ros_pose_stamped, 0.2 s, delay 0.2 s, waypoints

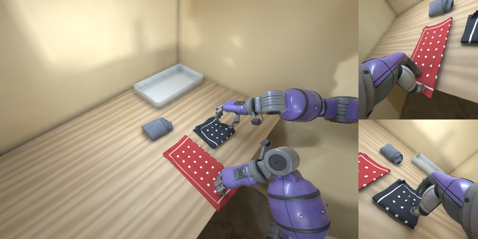R 517 -225 74, 14 -2 -99, 98 -11 14, 50, tips 15 15 124, 21 79 125, 4 79 125, -13 80 122. L 382 -4 17, -7 -4 -100, -82 -57 9, 31, tips 15 -24 125, 21 -70 125, 4 -69 125, -12 -70 121. Base. Camera 398 293 596, 40 -56 -72, -81 -59 2
right_pose: {position: {x: 0.5166, y: -0.2253, z: 0.0735}, orientation: {x: 0.744, y: 0.664, z: 0.047, w: 0.055}}
right_gripper: {position: 0.0496}
right_thumb: {thumb_x: 0.0148, thumb_y: 0.0147, thumb_z: 0.1244}
right_index: {index_x: 0.0210, index_y: 0.0792, index_z: 0.1253}
right_middle: {middle_x: 0.0040, middle_y: 0.0795, middle_z: 0.1252}
right_ring: {ring_x: -0.0129, ring_y: 0.0799, ring_z: 0.1220}
left_pose: {position: {x: 0.3821, y: -0.0042, z: 0.0169}, orientation: {x: 0.887, y: -0.461, z: -0.022, w: 0.037}}
left_gripper: {position: 0.0305}
left_thumb: {thumb_x: 0.0147, thumb_y: -0.0241, thumb_z: 0.1245}
left_index: {index_x: 0.0213, index_y: -0.0698, index_z: 0.1251}
left_middle: {middle_x: 0.0040, middle_y: -0.0694, middle_z: 0.1253}
left_ring: {ring_x: -0.0122, ring_y: -0.0701, ring_z: 0.1213}
base: {forward: 0.0000, left: 0.0000, turn_left: 0.000}

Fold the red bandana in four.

right_pose: {position: {x: 0.5167, y: -0.2252, z: 0.0732}, orientation: {x: 0.744, y: 0.664, z: 0.047, w: 0.055}}
right_gripper: {position: 0.0498}
right_thumb: {thumb_x: 0.0149, thumb_y: 0.0144, thumb_z: 0.1244}
right_index: {index_x: 0.0209, index_y: 0.0793, index_z: 0.1253}
right_middle: {middle_x: 0.0040, middle_y: 0.0796, middle_z: 0.1251}
right_ring: {ring_x: -0.0129, ring_y: 0.0801, ring_z: 0.1220}
left_pose: {position: {x: 0.3808, y: -0.0082, z: 0.0160}, orientation: {x: 0.886, y: -0.462, z: -0.023, w: 0.039}}
left_gripper: {position: 0.0307}
left_thumb: {thumb_x: 0.0146, thumb_y: -0.0243, thumb_z: 0.1245}
left_index: {index_x: 0.0211, index_y: -0.0701, index_z: 0.1259}
left_middle: {middle_x: 0.0040, middle_y: -0.0696, middle_z: 0.1253}
base: {forward: -0.0003, left: 0.0003, turn_left: 0.000}
